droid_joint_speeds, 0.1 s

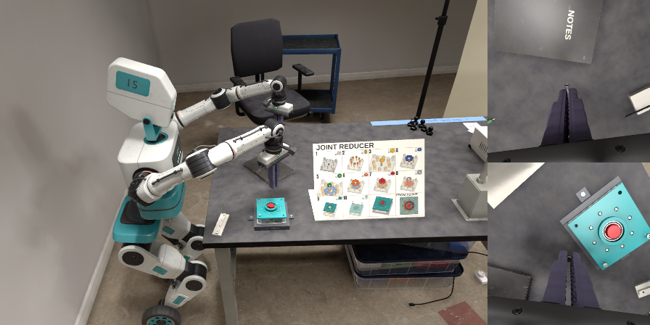R joints 127 19 -121 64 129 -91 84, 545 -159 105, -1 1 -100, -74 -67 0, 7. L joints 111 15 -91 37 99 -108 -105, 604 207 120, 0 0 -100, -78 62 0, 3. Torso joints 210. Base. Camera 451 -1253 990, -2 82 -57, 100 -2 -6

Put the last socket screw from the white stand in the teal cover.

[-0.18, 0.05, -0.09, -0.31, -0.09, 0.02, -0.34, 1.00, 0.00, 0.01, 0.00, 0.01, 0.00, 0.00, 0.00, 1.00, 0.000, 0.000, 0.000, 0.00]
